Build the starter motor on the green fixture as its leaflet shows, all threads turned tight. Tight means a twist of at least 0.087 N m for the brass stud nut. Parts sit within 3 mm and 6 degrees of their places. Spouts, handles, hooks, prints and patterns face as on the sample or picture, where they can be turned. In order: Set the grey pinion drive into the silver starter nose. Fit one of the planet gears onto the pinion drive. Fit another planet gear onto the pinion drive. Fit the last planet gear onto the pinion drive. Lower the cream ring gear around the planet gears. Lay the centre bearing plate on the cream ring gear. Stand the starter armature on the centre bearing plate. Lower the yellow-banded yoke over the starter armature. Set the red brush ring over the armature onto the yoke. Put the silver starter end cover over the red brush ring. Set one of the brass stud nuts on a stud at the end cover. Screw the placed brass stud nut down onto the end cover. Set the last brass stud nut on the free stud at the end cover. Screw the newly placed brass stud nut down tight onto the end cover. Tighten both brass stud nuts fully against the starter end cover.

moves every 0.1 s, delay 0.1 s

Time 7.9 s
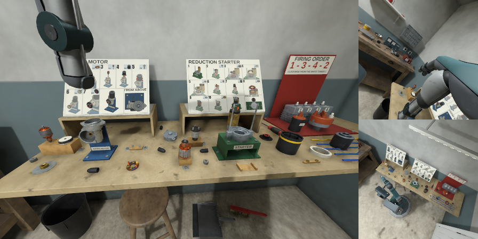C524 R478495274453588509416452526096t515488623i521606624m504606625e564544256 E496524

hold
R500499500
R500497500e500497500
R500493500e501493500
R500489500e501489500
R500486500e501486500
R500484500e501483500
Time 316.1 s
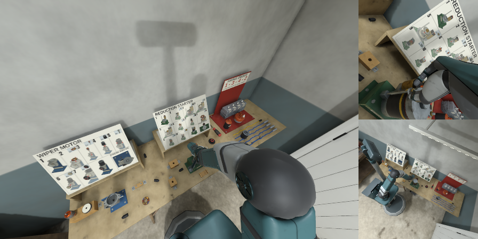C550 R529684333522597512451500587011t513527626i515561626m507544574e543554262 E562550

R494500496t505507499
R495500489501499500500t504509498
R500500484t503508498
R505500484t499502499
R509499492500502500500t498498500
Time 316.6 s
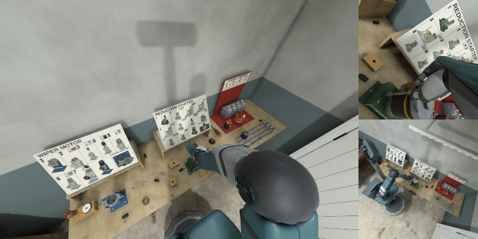C550 R529684327522597513450500587003t517535624i515561626m507544574e543552260 E562550

R509500501
R507500505500502500500
R508500506500502500500
R511500505500502500500
R511501502499502500500i500500499
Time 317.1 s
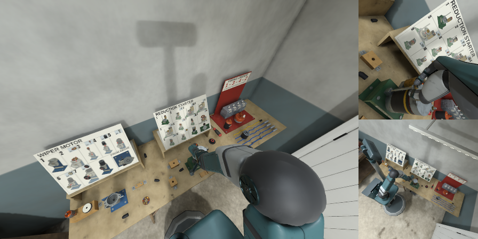C550 R532683329522597512453500588007t516532624i515565627m507544574e544553260 E562550

R509501498i500496498
R507500496500501500500
R507498503500501500500i501492498
R507498511500502500500i501490498
R502498516500501500500i501491498
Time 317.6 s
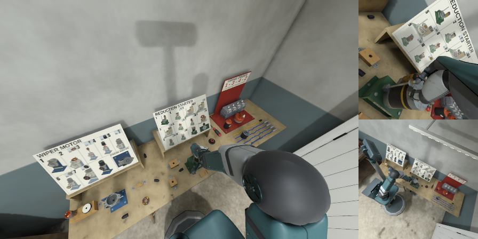C550 R535683331522597511455500589005t515532624i516561625m507544574e545553261 E562550

R495500515500499500500i500498500
R491501508i500502501
R491503499500498500500
R493503495500498500500i500503501
R494502494
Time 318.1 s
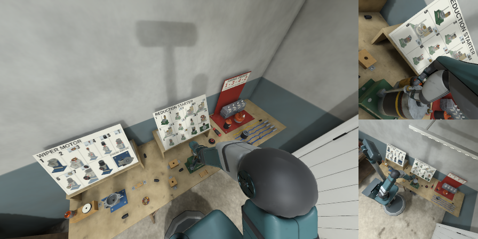C550 R532683334522597512453500588005t513532624i516560625m507544574e544554262 E562550

R493501496500499500500
R492501498500498500500t504501501
R493501501
R494500502t505505500
R494500496500499500500t506507499
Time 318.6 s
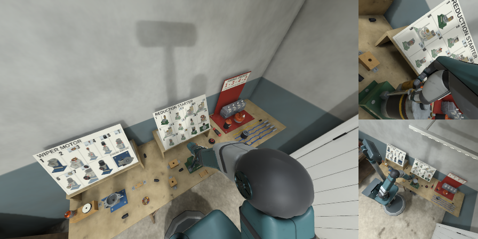C550 R529684333522597512451501587012t512526626i516562626m507544574e543554262 E562550

R495500489t506509498
R499500484t504509498
R505500484t500502499
R508500491500501500500t498499500
R509500500500502500500t497497501
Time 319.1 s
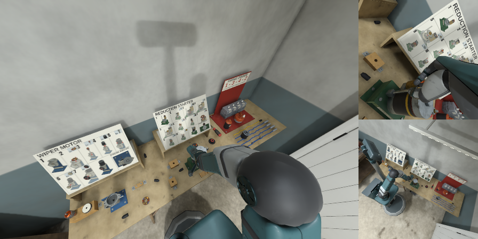C550 R530684327522597512451500587003t517534624i516562626m507544574e543552260 E562550

R508500505500502500500
R508500506500502500500t499499500
R510500505500502500500i499499500
R510500502500502500500i499498499
R509501499i499496499
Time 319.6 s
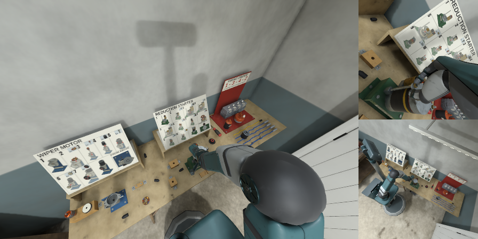C550 R533683329522597512453500588008t515532624i516566627m507544574e545552260 E562550

R508500497500502500500i499494498
R507499503i500492498
R507498510i500490498
R504498510i501491498
R501499507
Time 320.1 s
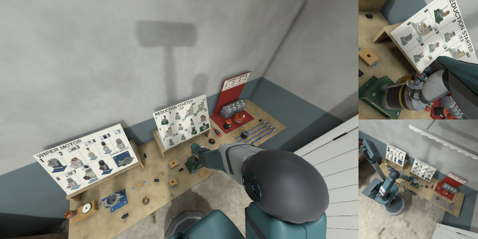C550 R535683331522597511455500589004t515532624i516559625m507544574e545553261 E562550

R499499504i500501500
Ri500504501
hold
hold
hold
R499501499i499501500
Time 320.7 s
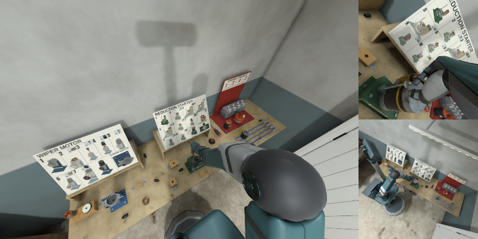C550 R535683332522597511455500589005t515532624i516561625m507544574e546553261 E562550

R498502499
R497501504
R497500509
R495501506500499500500
R493503499500498500500
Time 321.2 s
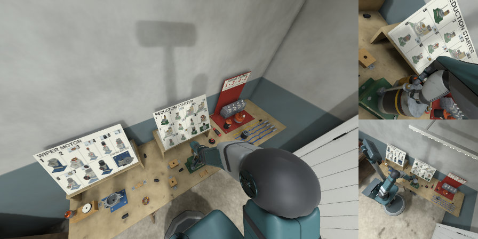C550 R533683334522597511454500589006t515532624i515561625m507544574e545554262 E562550

R493503495500498500500
R494502494
R493501496500499500500
R492501498500498500500t504501500
R493500501t505502500
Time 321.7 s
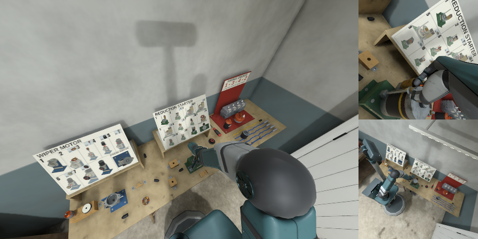C550 R530684333522597512452500587009t512528625i515561625m507544574e543554262 E562550

R494500502t506504500
R494500497500499500500t505507499
R495500489
R500500484t502508498
R505500484t499502499
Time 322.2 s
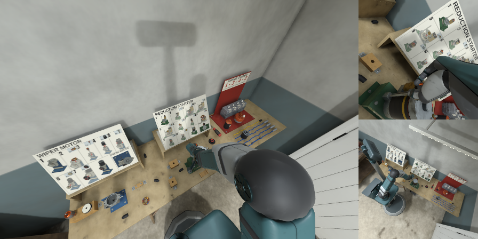C550 R528684329522597512450500587004t518534624i515561625m507544574e543553260 E562550

R508499492500501500500t498499500
R509499500500502500500
R508500505500502500500t498498501
R507501505500502500500
R509501504500502500500
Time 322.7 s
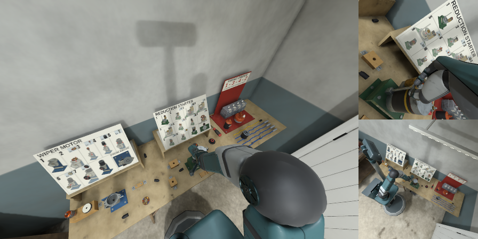C550 R532683328522597512452500588006t515532624i515563625m507544574e544552260 E562550

R510501502500502500500
R509501498i500496500
R507500496500501500500i500494500
R506499503500501500500i501492499
R506498511i501490498
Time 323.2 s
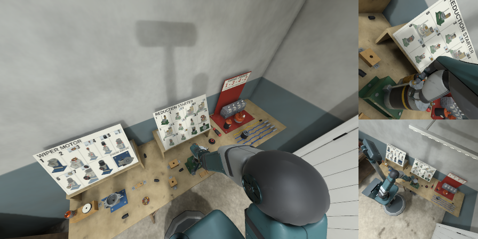C550 R534683329522597512454499589008t515532625i515566627m507544574e545552260 E562550

R502498516i501491498
R497500516
R492502508500499500500i500501500
R491503499500498500500i499504501
R492503495500498500500
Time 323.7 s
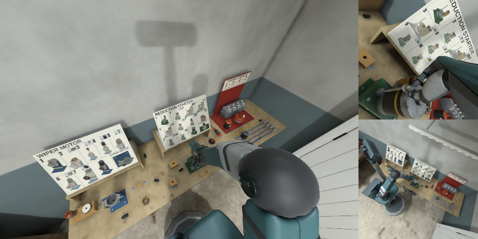C550 R532683334522597512453500588004t513532625i516559625m507544574e544554262 E562550

R494503494t503500500
R494502496500499500500i500501500
R493501498500498500500t505500500
R492501501t505502499
R493500502t506504499
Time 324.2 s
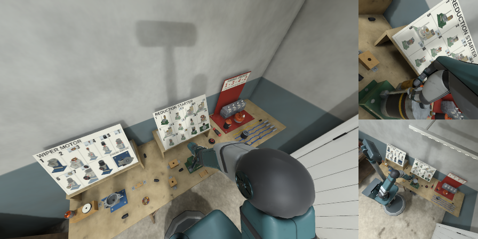C550 R529684333522597512451500587010t512527625i515561626m507544574e543554262 E562550

R494500496500499500500t506507499
R495500489t505509499
R499500484t503508499
R505500484t499502500
R508500491500501500500t497498500
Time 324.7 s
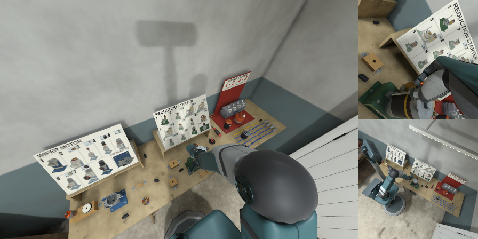C550 R529684327522597512450500587003t518535624i516561626m507544574e543553260 E562550

R509500500500502500500
R508500505500502500500t498498500
R508500506500502500500
R510500505500502500500i499500499
R513500504500502500500
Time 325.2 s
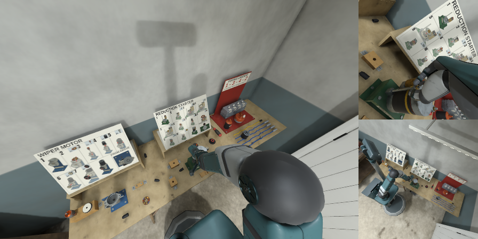C550 R532684328522597512452500588005t515532624i517561626m507544574e545553261 E562550

R514500502500502500500
R511500499500502500500i499496499
R508498503i499493499
R507497511500502500500i500491498
R504498516500501500500i500491498
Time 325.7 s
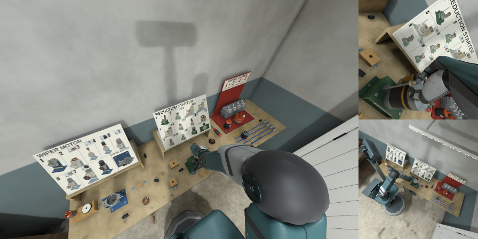C550 R535683331522597511455500589006t515532624i515562625m507544574e546553261 E562550

R497500515
R491501508500498500500i500501500
R491503499500498500500i500503501
R493503495500498500500
R495503495
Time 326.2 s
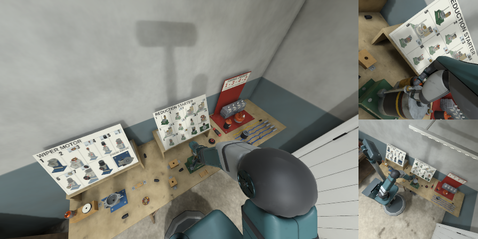C550 R532683334522597512453500588005t513532624i516561625m507544574e544554262 E562550

R493502496500498500500
R492501498t503501500
R493501501t504502500
R494500502500499500500t505504500
R494500496t506506499
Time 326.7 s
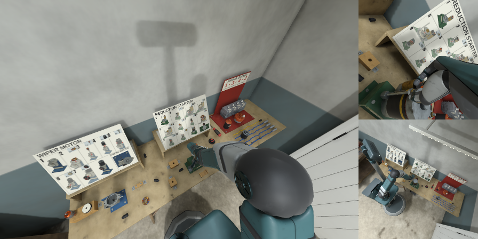C550 R529684333522597512451501587011t512526625i516561625m507544574e543554262 E562550

R494500489501499500500t506508499
R499500485t505509499
R505500484t500502500
R509500491500502500500t498499500
R509500500
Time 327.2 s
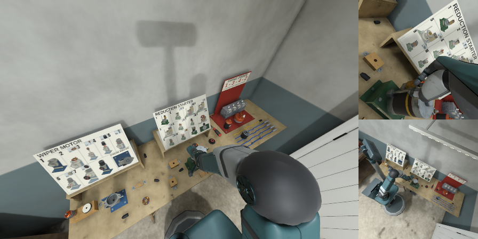C550 R530684327522597513451500587004t517534624i516561625m507544574e543553260 E562550

R507500505499502500500t498498500
R508500507500502500500i499501500
R510500506500502500500
R513500505500502500500i497503501
R515500503
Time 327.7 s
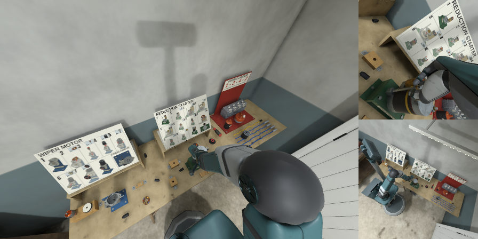C550 R532684328522597511453501588005t515532624i518560625m507544574e545553261 E562550

R516500502501502500500i496503501
R516500503
Ri495501500
hold
Ri495499499
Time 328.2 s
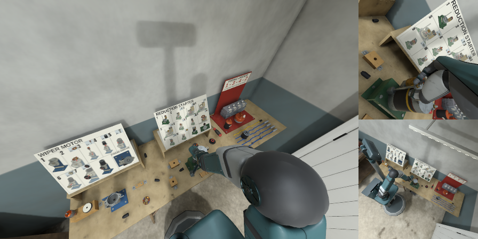C550 R532683327522597511453500588007t515532624i518563626m507544574e545552260 E562550

R516501507
R518499513501503500500i495498499
R518497520i494498499
R516496525
R511500521500501500500
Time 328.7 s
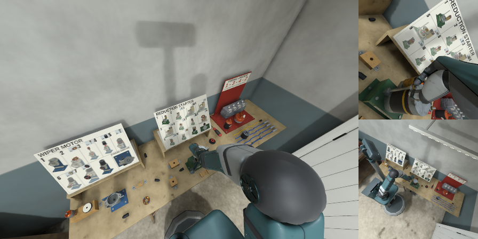C550 R533683332522597511454500589006t515532624i515562626m507544574e545553261 E562550

R498502509i499500500
R490503498500498499500
R491503494i500500499
R495503495500498500500i500499500
R494502496t503500500
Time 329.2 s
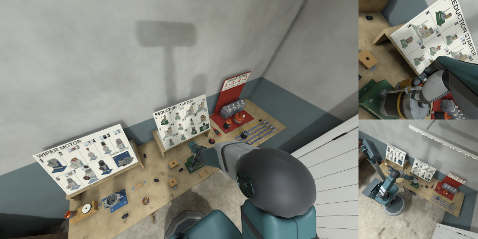C550 R531684333522597512452500588006t512532624i515561625m507544574e543554262 E562550

R492502497500499500500t504500500
R492501501500499500500t506502500
R494500503t506504500
R495500497501499500500t506507499
R495501489501499500500t505509499
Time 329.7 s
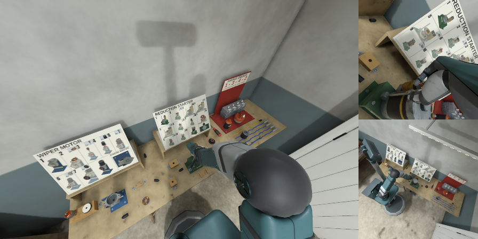C550 R528684332522597512451500587010t516527625i515561626m507544574e542554262 E562550

R499500484t503509499
R504500484t499502500
R508500491500501500500t497499500
R509500500500502500500t497497500
R508500505499502500500
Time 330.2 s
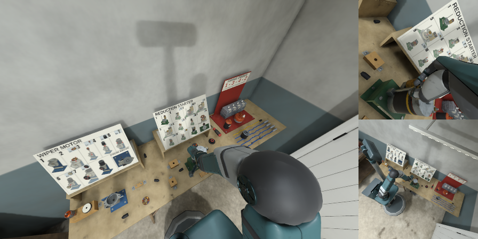C550 R530684327522597513451500587004t516533624i516562626m507544574e543553260 E562550

R508500506500502500500i499500499
R510499505500502500500
R513499504500502500500
R512500500500502500500
R509500497500502500500i500495499
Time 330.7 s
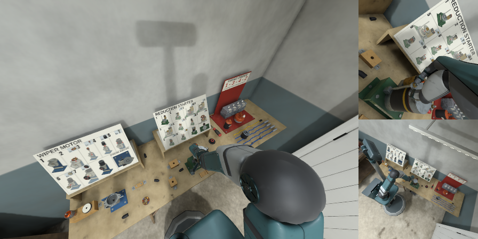C550 R533684329522597512454500589008t515532624i515567626m507544574e545553260 E562550

R507498502i500494499
R507497510i501491499
R504498511500501500500i501492499
R500499508i500496499
R499499503500500500500i500501500
